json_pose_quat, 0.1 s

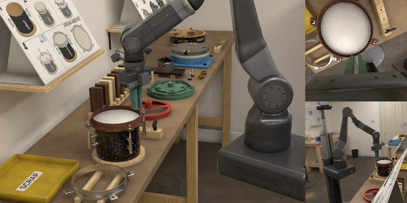R 418 211 1030, 0 -1 -100, 0 -100 1, 10. Base. Camera -594 1350 1618, 60 -72 -36, -78 -63 -3
{"arm": {"position": [0.418, 0.211, 1.030], "rotation": [0.003, 1.000, 0.001, 0.000], "gripper": 0.010}, "base": [0.000, 0.000, 0.000]}

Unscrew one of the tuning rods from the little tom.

{"arm": {"position": [0.411, 0.231, 1.031], "rotation": [-0.001, 0.997, -0.082, -0.001]}}
